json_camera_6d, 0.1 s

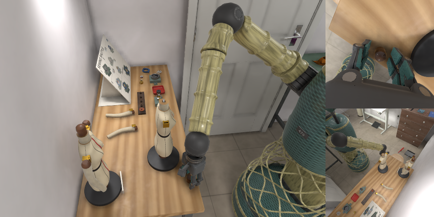R 115 290 885, -1 74 67, -51 -59 63, 54. Base. Camera 1614, 0 -74 -67
{"arm": {"position": [0.115, 0.290, 0.885], "rotation": [-0.863, 0.334, -0.380, -0.506, -0.586, 0.633], "gripper": 0.054}, "base": [0.000, 0.000, 0.000]}

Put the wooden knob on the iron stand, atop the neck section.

{"arm": {"position": [0.115, 0.290, 0.885], "rotation": [-0.863, 0.334, -0.380, -0.506, -0.586, 0.633], "gripper": 0.015}, "base": [0.000, 0.000, 0.000]}
